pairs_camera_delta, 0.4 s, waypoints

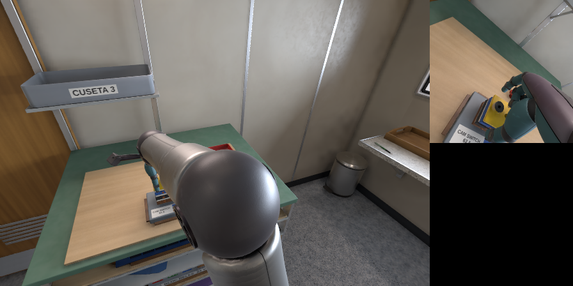R -204 124 707, 0 84 54, -34 -51 79, 53, tips 15 0 124, 15 93 125, 6 44 74, -10 40 66, -22 39 59. Base. Camera 625, 0 -84 -55

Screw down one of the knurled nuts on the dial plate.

position x=+8 y=+15 z=-17 rotation rx=+0.5 ry=+0.0 rz=+0.0 thumb thumb_x=+0 thumb_y=+1 thumb_z=+0 index index_x=+0 index_y=+0 index_z=+0 middle middle_x=+0 middle_y=+0 middle_z=+0 ring ring_x=+0 ring_y=+0 ring_z=-1 little little_x=+0 little_y=+0 little_z=-1 | base forward=+0 left=+0 turn_left=+0.0
